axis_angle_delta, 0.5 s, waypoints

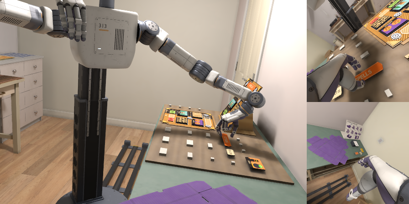R 479 -261 478, 0 0 -100, 100 0 0, 96, tips 15 -12 123, 21 106 124, 4 106 125, -13 107 122, -28 104 102. L 451 506 56, 0 -1 -100, 63 78 -1, 40, tips 15 -19 125, 23 -75 125, 6 -74 125, -10 -40 66, -22 -39 60. Base. Camera 1285 -484 517, -81 52 -26, 52 85 10

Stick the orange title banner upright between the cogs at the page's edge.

right position: -0.1 0.0 0.0; rotation: 0.95 -0.32 -0.02 0.1; thumb: 0.0 0.0 0.0
left position: 0.3 0.1 -0.7; rotation: 0.75 -0.65 -0.10 0.3; gripper: 4.1; thumb: 0.0 0.0 0.0; index: 0.0 0.0 0.0; middle: 0.0 0.0 0.0; ring: 0.0 0.0 0.0; little: 0.0 0.1 0.0
base: 0.0 0.0 0.0
